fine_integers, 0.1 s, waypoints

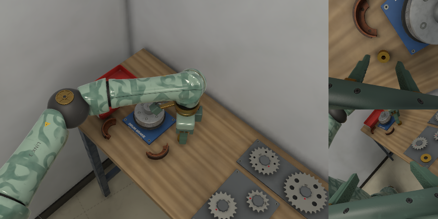R 392 -57 1081, 16 77 -62, 87 -41 -29, 110. L 642 300 869, 0 -2 -100, 66 75 -2, 55. Camera 279 -40 1673, 37 44 -82, 79 -61 3
39167,-5722,108069,-20619,-11172,-7332,11000,64248,29986,86900,11095,29362,-272,5545

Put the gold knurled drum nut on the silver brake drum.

39154,-5716,108074,-20614,-11179,-7333,11000,64257,30003,85934,11110,29321,-157,4345
